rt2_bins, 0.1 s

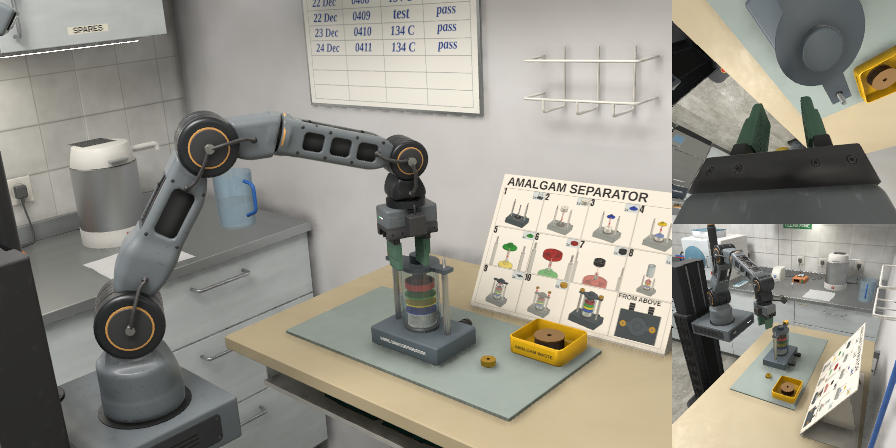R 499 -228 213, 0 0 -100, 92 -40 0, 40. Base. Camera -456 -1121 690, 63 72 -29, 73 -68 -9

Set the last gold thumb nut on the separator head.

0 126 114 115 127 129 158 146 128 128 128
